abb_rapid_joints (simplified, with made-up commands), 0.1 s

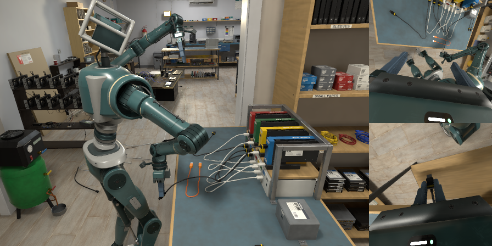R joints 49 69 -124 137 25 -74 -52, 112 -297 785, -9 -20 -98, 60 77 -22, 18. L joints 115 19 -75 70 -55 99 -153, 453 10 1330, -9 -43 -90, -59 -71 40, 110. Torso joints 461. Base. Camera -287 -1109 1514, 51 77 -39, 83 -56 -3
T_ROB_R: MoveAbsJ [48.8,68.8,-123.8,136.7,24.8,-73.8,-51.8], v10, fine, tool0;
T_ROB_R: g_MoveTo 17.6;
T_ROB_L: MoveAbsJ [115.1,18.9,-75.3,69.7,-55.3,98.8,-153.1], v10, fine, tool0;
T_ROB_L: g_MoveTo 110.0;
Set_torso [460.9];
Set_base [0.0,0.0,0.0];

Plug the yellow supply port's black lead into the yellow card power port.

T_ROB_R: g_MoveTo 0.0;
